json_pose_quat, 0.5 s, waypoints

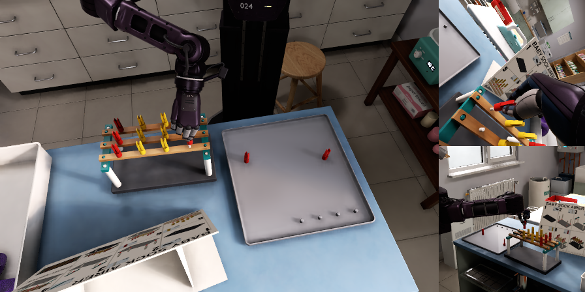R 535 -150 199, 9 -24 -97, 98 17 5, 0, tips 13 31 105, 14 47 106, 5 38 54, -8 35 48, -18 34 44. Base. Camera 943 -17 809, -53 -7 -84, -9 100 -3
{"arm": {"position": [0.535, -0.150, 0.199], "rotation": [0.113, 0.641, 0.756, -0.065], "gripper": 0.000, "thumb": [0.013, 0.031, 0.105], "index": [0.014, 0.047, 0.106], "middle": [0.005, 0.038, 0.054], "ring": [-0.008, 0.035, 0.048], "little": [-0.018, 0.034, 0.044]}, "base": [0.000, 0.000, 0.000]}

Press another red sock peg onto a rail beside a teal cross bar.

{"arm": {"position": [0.534, -0.151, 0.197], "rotation": [0.115, 0.645, 0.752, -0.070], "thumb": [0.015, 0.040, 0.102], "index": [0.015, 0.037, 0.103], "ring": [-0.008, 0.036, 0.048]}, "base": [0.000, 0.000, -0.001]}
